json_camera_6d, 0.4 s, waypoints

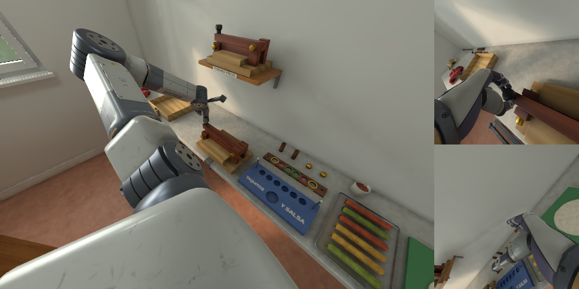R 493 193 183, -21 -64 74, 95 6 31, 96, tips 15 -12 123, 21 106 124, 4 106 125, -13 107 122, -28 104 102. L -63 -139 806, 3 68 73, 9 73 -68, 24, tips 16 -29 124, 24 -68 125, 6 -68 125, -10 -40 61, -21 -41 56. Base. Head 63 46. Camera 633, 0 -69 -72
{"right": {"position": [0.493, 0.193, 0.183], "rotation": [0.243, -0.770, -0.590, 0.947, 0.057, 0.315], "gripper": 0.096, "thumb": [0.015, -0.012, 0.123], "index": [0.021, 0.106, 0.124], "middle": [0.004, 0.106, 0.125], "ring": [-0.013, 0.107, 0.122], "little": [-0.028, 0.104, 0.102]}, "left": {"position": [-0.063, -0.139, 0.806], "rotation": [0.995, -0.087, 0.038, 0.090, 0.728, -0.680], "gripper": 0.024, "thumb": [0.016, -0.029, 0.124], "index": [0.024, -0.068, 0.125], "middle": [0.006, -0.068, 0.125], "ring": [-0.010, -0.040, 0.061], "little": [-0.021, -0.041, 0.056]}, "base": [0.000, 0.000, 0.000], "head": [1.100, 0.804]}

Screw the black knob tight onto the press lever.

{"right": {"position": [0.494, 0.192, 0.184], "rotation": [0.243, -0.770, -0.590, 0.948, 0.058, 0.314], "gripper": 0.096, "thumb": [0.015, -0.012, 0.123], "index": [0.021, 0.106, 0.124], "middle": [0.004, 0.106, 0.125], "ring": [-0.013, 0.107, 0.122], "little": [-0.028, 0.104, 0.102]}, "left": {"position": [-0.063, -0.139, 0.806], "rotation": [0.973, 0.141, -0.183, -0.228, 0.714, -0.662], "gripper": 0.009, "thumb": [0.016, -0.047, 0.118], "index": [0.023, -0.058, 0.122], "middle": [0.006, -0.059, 0.122], "ring": [-0.010, -0.041, 0.057], "little": [-0.021, -0.041, 0.053]}, "base": [0.000, 0.000, 0.000], "head": [1.098, 0.803]}
